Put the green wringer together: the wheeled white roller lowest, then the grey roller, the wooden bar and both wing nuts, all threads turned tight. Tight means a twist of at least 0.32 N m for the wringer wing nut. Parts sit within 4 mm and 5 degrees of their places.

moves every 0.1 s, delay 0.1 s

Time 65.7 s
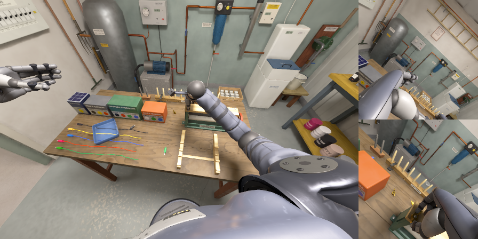C550 R512622371500600500511500599009t514530625i515564626m507544574r490540566l478539559e568611307 L407546324589520540542497409096t515512623i521394624m504394625r487393622l472396602e374593225

R500500500500526500500
R500500499500520499500t505503500
R500499500500517500500t506503500e479502501
R500498501500516500500t507503500e456516485
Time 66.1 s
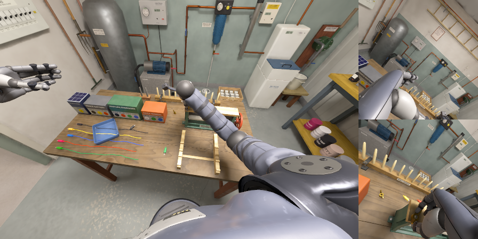C550 R512622371500600500545500589009t511530625i516564625m507544574r490540566l478539559e558612308 L407546324589520540542497409096t515512623i521394624m504394625r487393622l472396602e374593225

R500499500500514500500t508503500e446521477
R500500498500512499500t509505499e455514481
R500500499500511499500t510505499i499498500e466506487
R501500500500511499500e471502490
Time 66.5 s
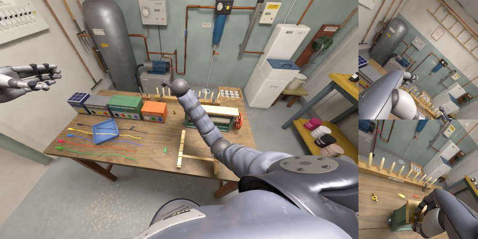C550 R512622371500600500561500579009t511530625i516564625m507544574r490540566l478539559e539618300 L407546324589520540542497409096t515512623i521394624m504394625r487393622l472396602e374593225

R501500500500511500500t511504499e474499492
R501500499500512500500t512504499e477498494
Rt512505499i498497499
R500500499500504499500t512505499
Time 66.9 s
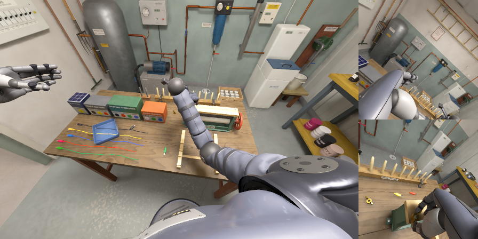C550 R512622371499600500573500569009t512530624i516564626m507544574r490540566l478539559e530618297 L407546324589520540542497409096t515512623i521394624m504394625r487393622l472396602e374594225

Rt513505499
hold
Rt513506499
Rt513506499i499496499
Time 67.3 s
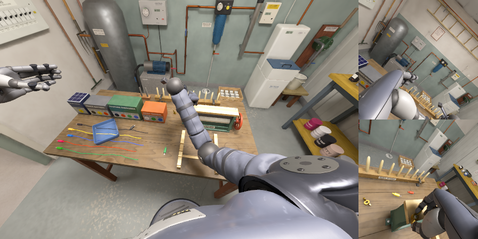C550 R512622371500600500573500568009t513530624i515564626m507544574r490540566l478539559e530618298 L407546324589520540542497409096t515512623i521394624m504394625r487393622l472396602e374593225

hold
R500500500500507500500t514506498e486498497
R500500500500514500500e473495495
R500500499500518500500e469492495
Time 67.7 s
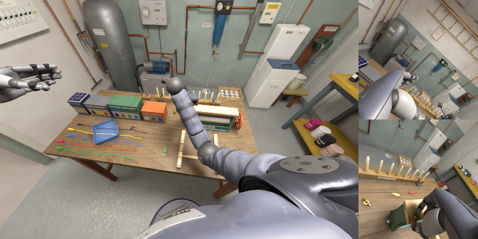C550 R512622371500600500577500563009t514530624i515563626m507544574r490540566l478539559e524617296 L407546324589520540542497409096t515512623i521394624m504394625r487393622l472396602e374593225

R499499500500518500500e472490496
R499499501500512500500t509506498i499497498
hold
Rt508506499
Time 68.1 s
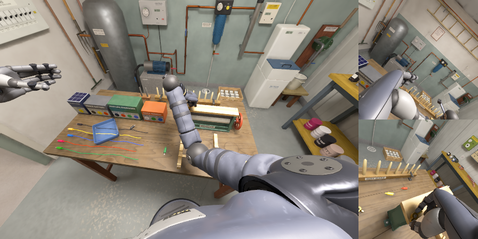C550 R512622371500600499588500547008t518530624i515563625m507544574r490540566l478539559e518614296 L407546324589520540542497409096t515512623i521394624m504394625r487393622l472396602e374593225

R499499501501501500500t502504499i500496499r500500499
Rt499507498i501493498m500500498r500500497l501500498
Rt499507498i501493499m500500497
Rm500500497r500500497l501501497
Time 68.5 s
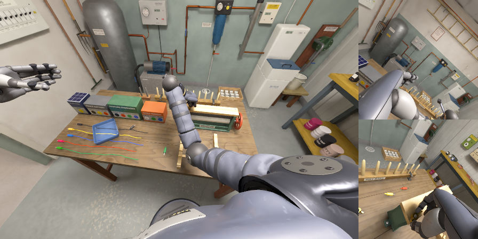C550 R512622371500600500589500547008t515531624i515563625m507544574r490540565l478539559e517614296 L407546324589520540542497409096t515512623i521394624m504394625r487393622l472396602e374593225

Rt501505499m500500497r500500497
R501499500500492500500t502504499i501496499e510504500
R501499500500473500500t501496500i500503500m500500501r500500501l500499501e534513502
R501500500500459500500t501487500i499513500l500499503e546518499
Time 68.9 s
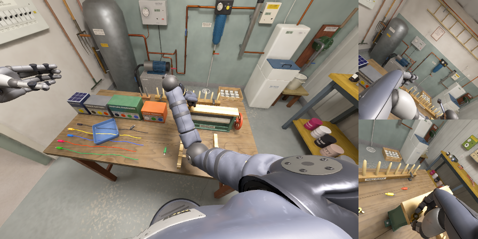C550 R512622371500600500584500555006t514532624i516562625m507544570r490540562l479540556e524617296 L407546324589520540542497409096t515512623i521394624m504394625r487393622l472396602e374593225

R501500500500454500500t500484501i499516501m500500502r500500502l500499503
R500500500500453501500i499512500m499500502r500500502e539513495
R500500500500453501500i500505500m499500503r500500502l500500501e553506504
R500500500500453500500m500500502l500500501e561499509
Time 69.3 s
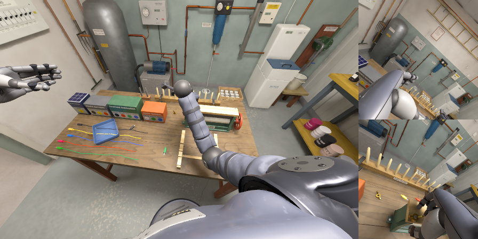C550 R512622372500600500531500595029t515517625i515577626m506544572r490540564l479539559e543622295 L407546324589520540542497409096t515512623i521394624m504394625r487393622l472396602e374593225

R501500500500453500500r500500501
R501500499499453501500
R500500499499453501500
R500500500500453501500
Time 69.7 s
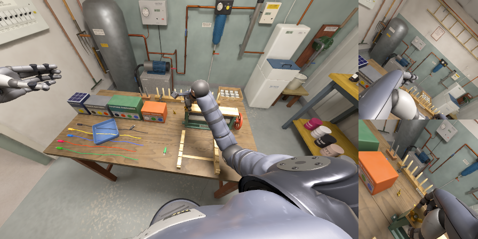C550 R512622371501600500462501593031t515515625i515578626m506544574r490540566l479539560e561620298 L407546324589520540542497409096t515512623i521394624m504394625r487393622l472396602e374593225

R501499501500453501500
R501499501500454501500
R501500501499454501500
R501500501499454501500
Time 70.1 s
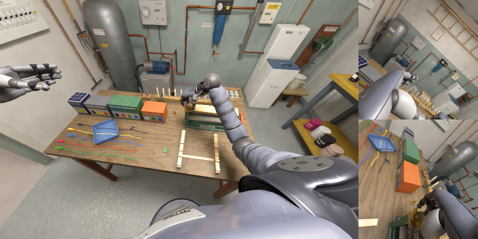C550 R512622371501600500412501547031t515515625i515578626m506544574r490540566l479539560e568612305 L407546324589520540542497409096t515512623i521394624m504394625r487393622l472396602e374593225

R500499501500454501500e493478524
R500500500500454501500
R499500500500454500500e495467529
R500499500500454500500e500458531
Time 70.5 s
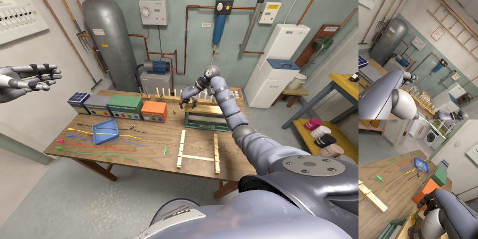C550 R512622371500600500401500489031t515515625i515578626m506544574r490540566l479539560e566605313 L407546324589520540542497409096t515512623i521394624m504394625r487393622l472396602e374593225

R501499501500455500500e496455529
R502499501500463500500e491464522
R501499500500481500500
hold
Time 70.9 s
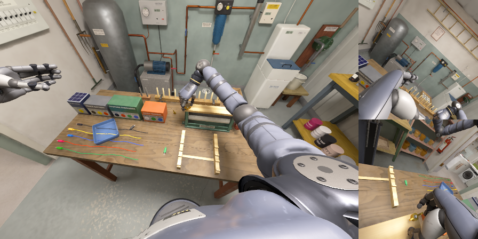C550 R512622371500600500429500430031t515515625i515578626m506544574r490540566l479539560e564586325 L407546324589520540542497409096t515512623i521394624m504394625r487393622l472396602e374593225

hold
hold
R500501500t500508500i500492500e502497501
Rt500513500i500488500e504495501
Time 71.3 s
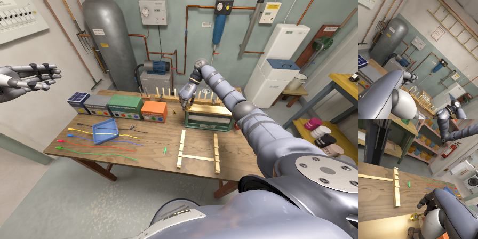C550 R512622371500600500430500429030t515516625i515578626m506544574r490540566l479539560e564586325 L407546324589520540542497409096t515512623i521394624m504394625r487393622l472396602e374593225

Rt500513500i500487500
R501500500500501500500t500503499i500496499
Rt501507498i501492498m500500498r500501498l500501498e504498500
Rt500501500i500498500m499500500r500501500l501500500
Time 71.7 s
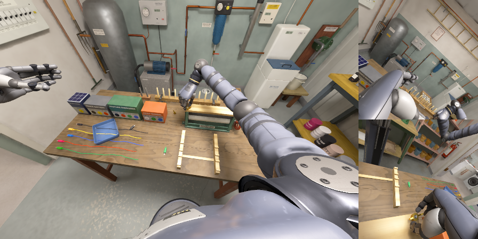C550 R512622371500600500429500430012t515527624i515565625m507544574r490540566l479539560e566585326 L407546324589520540542497409096t515512623i521394624m504394625r487393622l472396602e374594225

R500499500500501500500t501505499i501495499m500500499r500500499l500500499
Rt501504499i501494499m500500497r500500497l500500497
Rt501505499l501500497
R500500500500501500500t500502500i500496499m500500497r500500497
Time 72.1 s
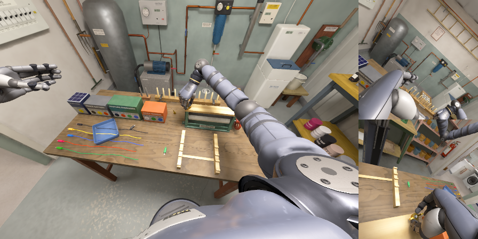C550 R512622371500600500428500430006t515532623i516562625m506544572r490540564l478539558e566585326 L407546324589520540542497409096t515512623i521394624m504394625r487393622l472396602e374593225

Rt500502500i500496499m500500497r500500497l501501498
R500501500500503500500t500503499m500500497
R500501501500513500500t500504499i501495499m500500497r499501498l500501498
R501500501500523500500
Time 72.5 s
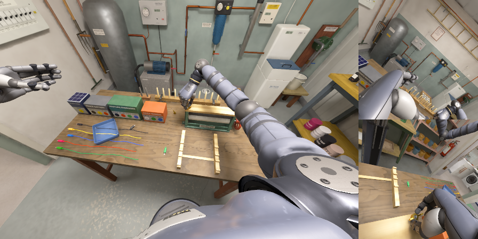C550 R512622371500600500427500432005t516532624i516561625m506544568r491540560l479540555e566585325 L407546324589520540542497409096t515512623i521394624m504394625r487393622l472396602e374593225

R501500500500529501500m500500498r500501499l500501498
R501501500500530501500r500501499
R500501500500530500500t503503500i500496499
R500500501500530500500t503502500i499497499m500500501l500499501
